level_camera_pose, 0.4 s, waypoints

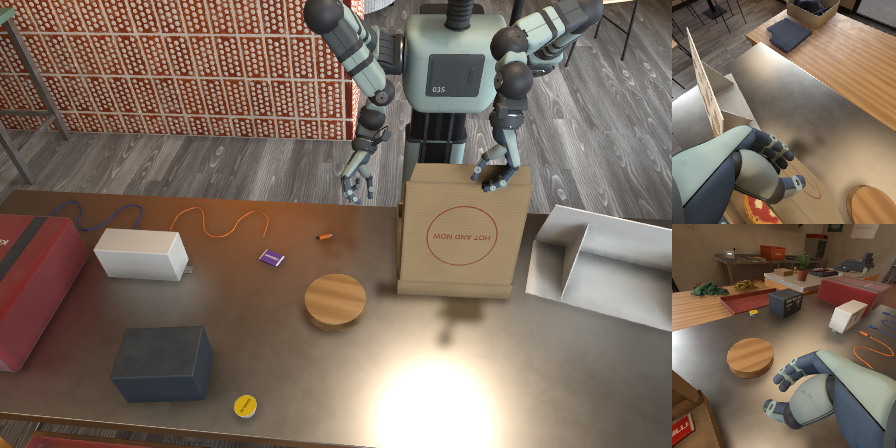R 39 835 926, 36 76 -55, -92 18 -35, 20, tips 12 23 104, 20 56 105, 6 55 105, -8 33 56. L 274 662 774, -67 71 -23, -74 -59 32, 20, tips 13 -23 104, 18 -56 105, 3 -56 105, -10 -55 102. Base. Camera 1016, -3 71 71, 100 4 0
R510709481536576445408518465020t500500500i500500500m500500500r500500500 L568665444433571477426441532020t500500500i500500500m500500500r500500500 B500500500

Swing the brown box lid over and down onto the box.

R510709482536576445408518465019 Lt500501500i500499500m500499501r499499500 B490501500
